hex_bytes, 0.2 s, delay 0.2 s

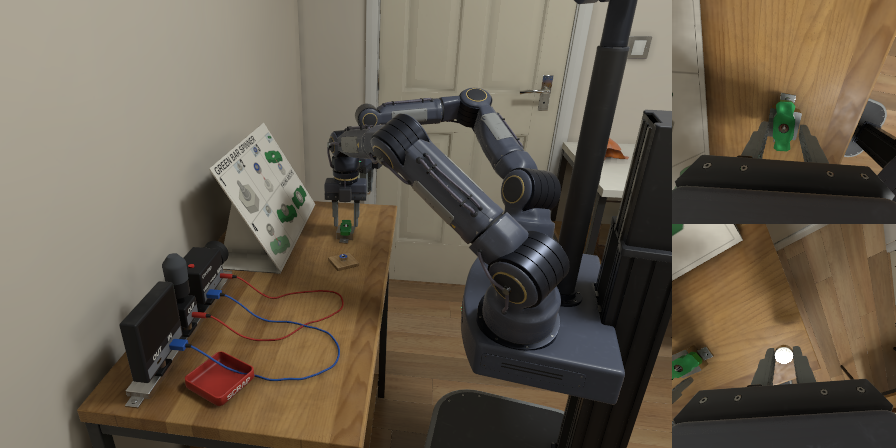R 85 564 1418, -1 100 0, 47 0 88, 25. L 19 586 1237, 0 100 0, 100 0 -8, 44. Base. Camera 631, -1 43 90, 100 1 0

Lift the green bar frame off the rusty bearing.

800800800800800800FFF7FD8008048008008009AB800800800
